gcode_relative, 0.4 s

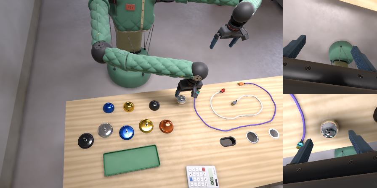R 870 164 82, 0 0 -100, 0 -100 0, 86. L 672 400 233, 0 0 -100, 0 -100 0, 110. Camera 1291 -228 901, -48 16 -86, 18 98 8

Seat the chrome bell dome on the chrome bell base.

T1 G91 G1 X-6.0 Y5.3 Z-7.6
T2 G91 G1 X0.2 Y0.1 Z-0.2
